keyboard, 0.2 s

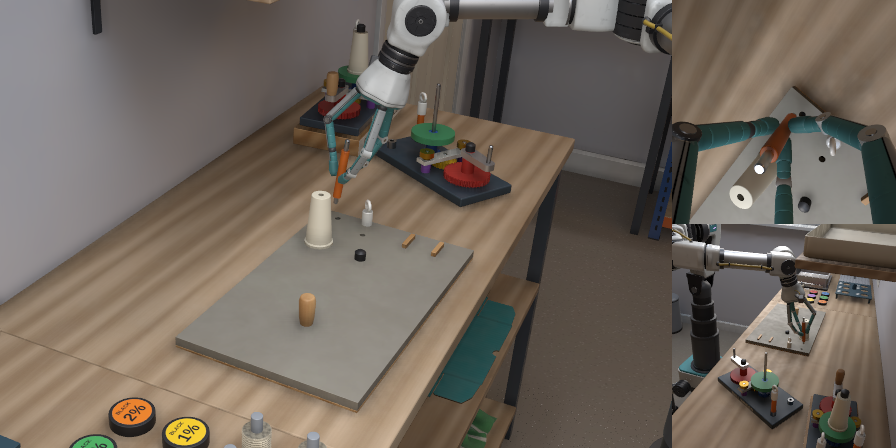R 47 649 1381, -34 94 0, 88 33 -34, 9, tips 0 -12 198, 9 6 199, -9 5 199. Base. Camera 746, 3 47 88, 100 -6 0

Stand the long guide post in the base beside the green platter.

> d12 r12 w35 e3 x9
